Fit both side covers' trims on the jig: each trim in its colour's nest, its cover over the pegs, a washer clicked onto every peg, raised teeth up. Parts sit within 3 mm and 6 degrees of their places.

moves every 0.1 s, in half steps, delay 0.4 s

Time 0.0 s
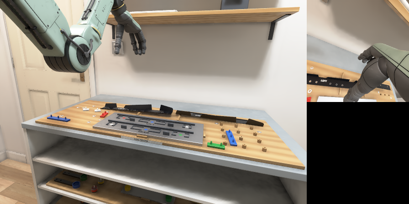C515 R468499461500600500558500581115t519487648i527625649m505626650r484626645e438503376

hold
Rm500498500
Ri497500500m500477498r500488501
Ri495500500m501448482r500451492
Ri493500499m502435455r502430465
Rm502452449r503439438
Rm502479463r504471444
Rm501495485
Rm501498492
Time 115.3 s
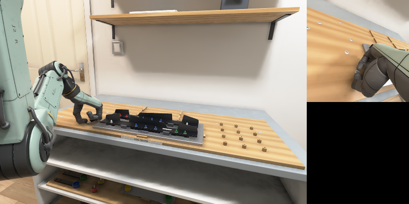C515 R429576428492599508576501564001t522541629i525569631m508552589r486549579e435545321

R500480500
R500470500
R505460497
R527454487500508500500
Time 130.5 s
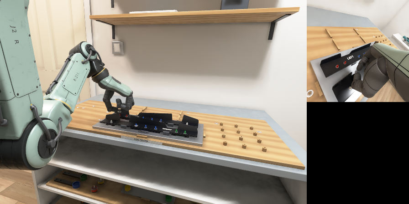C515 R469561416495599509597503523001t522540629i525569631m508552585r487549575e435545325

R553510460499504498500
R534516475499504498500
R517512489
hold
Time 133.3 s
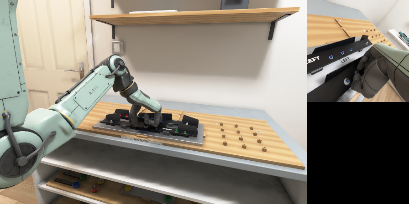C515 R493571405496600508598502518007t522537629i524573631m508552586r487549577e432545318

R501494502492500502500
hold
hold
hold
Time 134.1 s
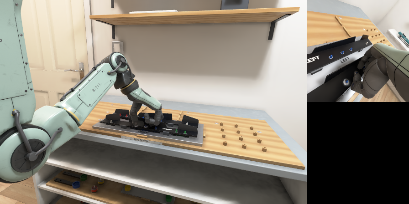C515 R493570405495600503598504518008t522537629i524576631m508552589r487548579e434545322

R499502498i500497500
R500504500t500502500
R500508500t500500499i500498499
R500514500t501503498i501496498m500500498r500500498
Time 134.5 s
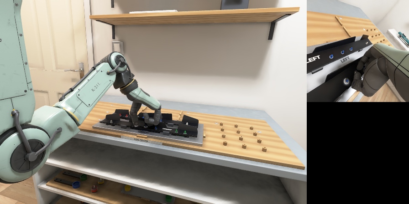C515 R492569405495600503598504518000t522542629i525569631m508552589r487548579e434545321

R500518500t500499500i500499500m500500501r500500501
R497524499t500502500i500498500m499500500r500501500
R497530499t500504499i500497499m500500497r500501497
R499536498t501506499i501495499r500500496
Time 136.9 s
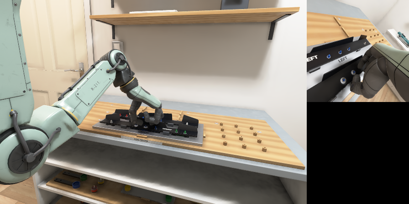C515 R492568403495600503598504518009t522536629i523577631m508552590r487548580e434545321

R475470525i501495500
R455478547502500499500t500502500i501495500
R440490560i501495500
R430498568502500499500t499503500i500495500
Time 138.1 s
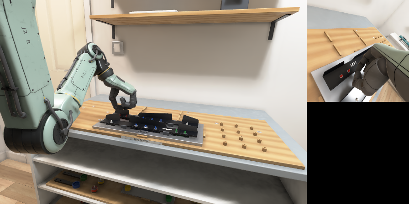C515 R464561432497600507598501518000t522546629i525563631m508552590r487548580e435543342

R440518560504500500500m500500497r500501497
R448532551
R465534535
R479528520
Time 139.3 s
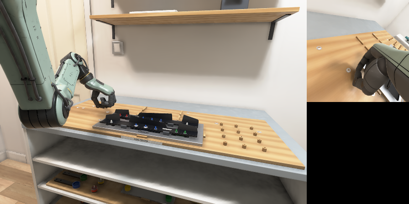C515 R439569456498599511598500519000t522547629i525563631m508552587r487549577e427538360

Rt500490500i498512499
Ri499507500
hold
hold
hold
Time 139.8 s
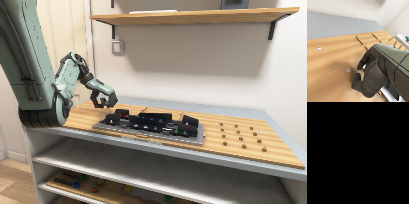C515 R439569456498599511598500519008t522537629i524576630m508552589r487548579e427538359

hold
R499502503
R502510512501502502500
R504518525
R506526528
R504528525
R502526512
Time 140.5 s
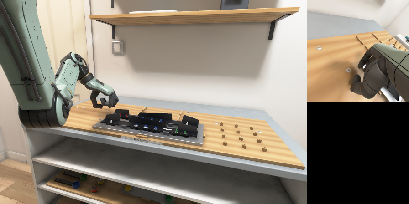C515 R439570457498599511598500518011t522535629i523578631m508552589r487548580e427538360

R502520504
R500512500
hold
hold
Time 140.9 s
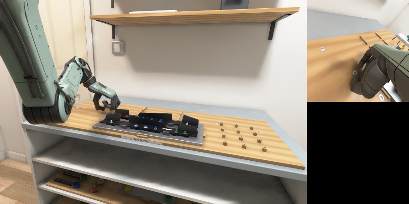C515 R440576462498599511598500518011t522535629i523578631m508552589r487548580e427536363

Rt500503500i500497500
R500504500t500505500i500495500
hold
Ri500495500
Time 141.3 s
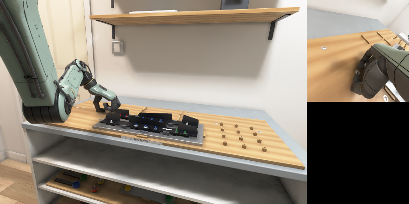C515 R440577462498599512598500518011t522535628i523578630m508552590r487548580e427536363

Ri500495500
hold
Rt500501500i500495500
Rt500502500i500495500
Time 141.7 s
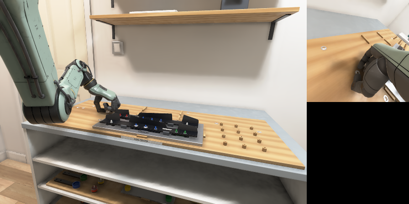C515 R441577463498599512598500518005t522539628i524575630m508552589r487548580e428536363

Rt500503500
Rt500504500i500495500
R499504498t500501499i500499499m500500499r500500499
R499504498t501500499m500500497r500501497
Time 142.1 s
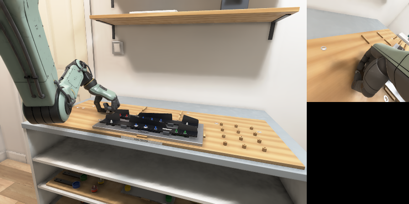C515 R441577463498599512598500518002t522540628i524570630m508552589r487548580e428536363

R499500498
R499492498t500501499i500498499m500500497r500501497
R499486498t500502500m500500498
R500480500m500500498
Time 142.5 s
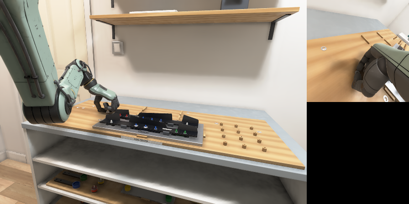C515 R441577463498599512598500518001t522541628i524570631m508552588r487548579e428536363

R500472500r500500499
R504462498
R511448492
R526440481
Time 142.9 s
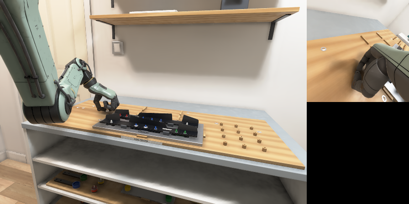C515 R440573462498599511598500518001t522540629i524569630m508552585r487549576e427536364

R550456462498500501500
R571482446
R578498439498500501500
R580502438
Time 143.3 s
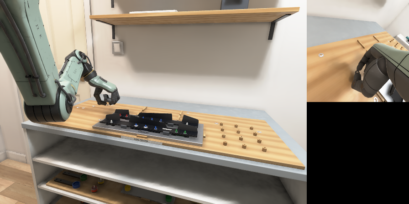C515 R445562459498599512598500518001t522541629i524569630m508552585r487549575e428536364

R579502441
R578502439497500499500
R578500439
R578500439498502501500
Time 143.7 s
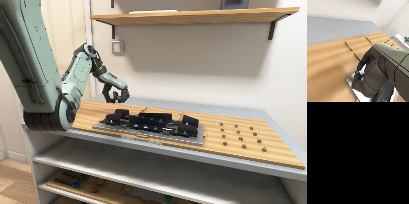C515 R462561446496599511598502518001t522541629i524569630m508552585r487549575e434540354

R578500439
R578502442
R572504445497500499500
R564506451
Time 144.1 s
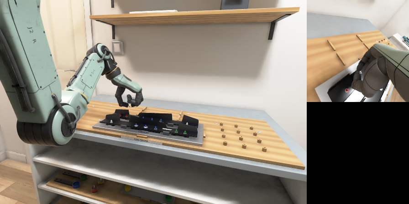C515 R479561432495599510598503518001t522541629i524569630m508552585r487549575e438543343

R546510463
R529514477
R513510491
hold
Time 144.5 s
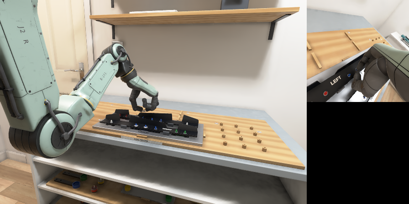C515 R493562422495599508598504518001t522541629i524569630m508552585r487549575e440544336

hold
hold
hold
R503506510
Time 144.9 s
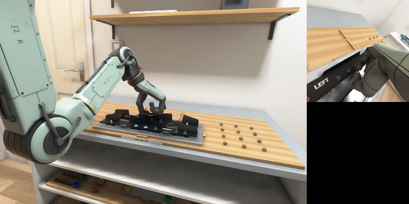C515 R497564419495600508598503518001t522541629i524569630m508552585r487549575e439544334

R504514520
R505520527
R507522526499500498500
R504518516
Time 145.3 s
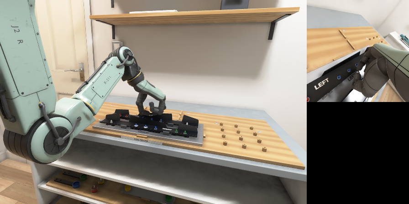C515 R497564420495600508598503518001t522541629i524569630m508552585r487549575e440544334

R500514504
R500512500
R500510500
R500508500
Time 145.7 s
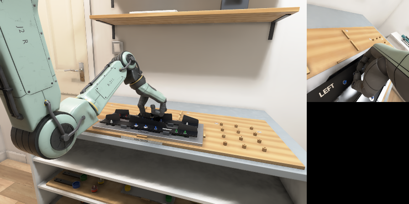C515 R498568425496600508598503518001t522541629i524569630m508552585r487549575e441544337

hold
hold
Ri500498500
Ri500499500
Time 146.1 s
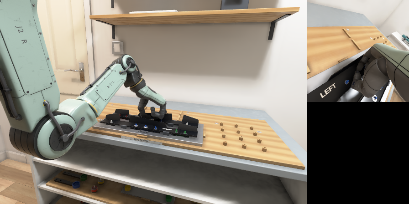C515 R498571425496600508598502518000t522541629i524569630m508552585r487549575e440544336

hold
Rt500499500i500501500
hold
Rt500498500i500502500
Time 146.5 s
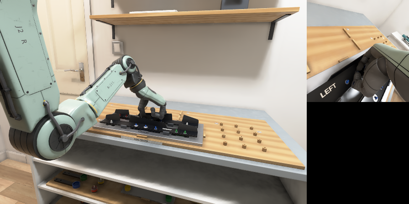C515 R498571425496600508598502518000t522542629i524568630m508552585r487549575e440544336

Rt500496500i499505500m500500502r500500502
Ri499506500m500500503r500499503
Rr500499503
Rm500500502
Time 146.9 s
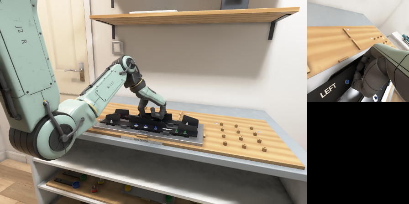C515 R498571425496600508598502518001t522541629i524569630m508552585r487549575e440544336

Rr500500501
R500498500
R502494499494500501500t500499500
R502490499489500501500
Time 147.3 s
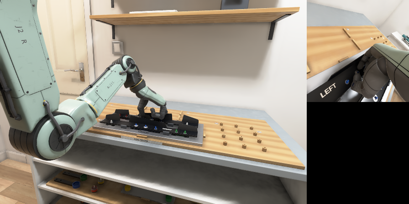C515 R498571425496600508598502518007t522538628i524575630m508552588r487548578e440544336

Rm500500501
Rr500500501
R502498499498500501500
hold
R500500500
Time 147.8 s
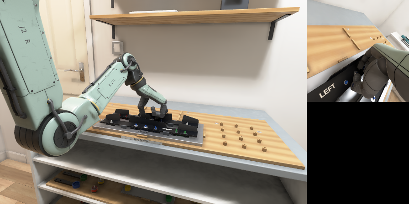C515 R498569424496600503598504518008t522537628i524575630m508552588r487548579e441543339

hold
hold
R497500499t500503500i500497500
R495498498t500505500i501495500
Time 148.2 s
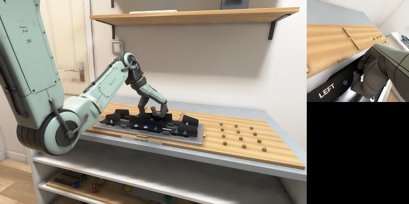C515 R499569424495600502598504518008t522537628i524575631m508552589r487548579e442543340

hold
R500500500i501495500
R500502500t500502500i500497500
R500504500
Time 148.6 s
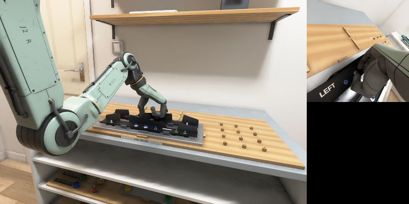C515 R498569424495600503598504518003t522540628i524572631m508552589r487548579e441543339

R500510500t500503500
R500514500t500500499i500498499
R500516500t500500501i500499500
R500524500t500501500
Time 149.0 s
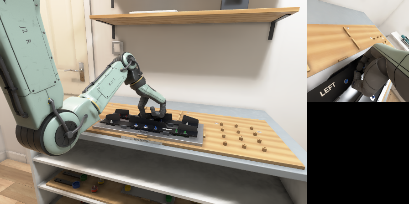C515 R498570424495600502598504518000t522542628i524569631m508552589r487548579e441543339

R497530499t500504499i500498500m500501499r500500499
R497536499t501506498i501496499m500500496r500500496
R499538498t501507498i501494499
R499540498m500500496r500500496
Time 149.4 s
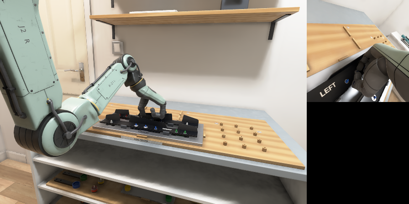C515 R498571424496600504598504518000t522543627i525568629m508552589r487548579e441543339

Rm500500496r500500497
Rm500500496r500500497
Ri500496501m500500496r500501497
hold
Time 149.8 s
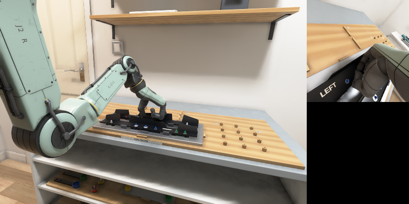C515 R498572424496600505598503517000t522543625i525567627m508552585r487548575e441543338

Rm500500496r500501497
hold
Rm500501497r500501497
R497532499t501505501i500497501m500501499
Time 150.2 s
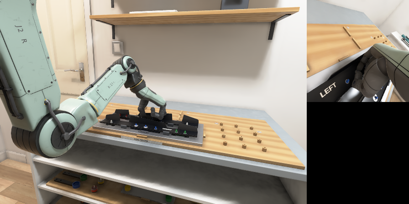C515 R498572424496600505598503517000t522544625i525566627m509552580r487549572e441544338

R497522499t501501502i500501502m500500504r500499503
R497510499t501496503i499507503m500498509r500499506
R497500499t500493503i498510503m500498510r500500509
R498490496t500491504i498511504m499500508r500499507
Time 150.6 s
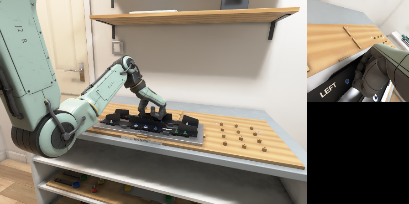C515 R498572424496600504598503517000t522544625i525566627m509553577r487550569e441544338

R501480490t500493503i498509503m499501505r500499505
R503476489t500495502i500503501m500501502
R501486493t500499500i500499500m500501501
Rt500501499
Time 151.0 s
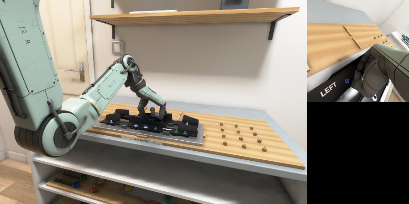C515 R498570424495600503598504518008t522537628i523576630m508551588r487549578e441544339

Rt500502499
hold
R502494499t500502500i501497500
R503478501t500503500i501495500
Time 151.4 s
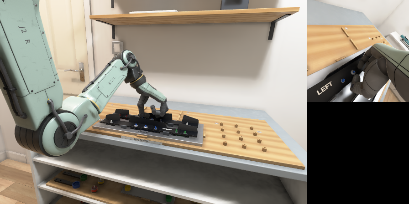C515 R498567423495600503598504518010t522535629i523577631m508552589r487548579e441543339

R512468509502494499500t500503500i501495500
R536472528502486499500t500503500i500495500
R556482545502478499500i500495500
R571492555504474500500t499502500i500495500
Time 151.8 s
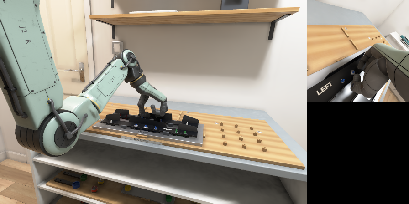C515 R499564423495600503598504518006t522538629i524573631m508553589r487548579e442543340

R578498560504472500500t500503500i501494500
R581500561504470500500t500504500i501494500
R582498562506470499500t500504500
R581500561506470499500t500504500
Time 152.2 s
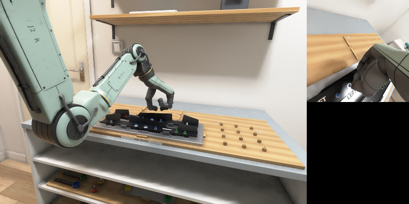C515 R509561432495600504595504532001t522540629i524568631m508553589r487548579e448541348

R579500562506470499500t500505500
R579502562506470499500t500505500
R577508558506472499500t500505499
R566522550506476499500t500501499i500498499m500500499r500500499
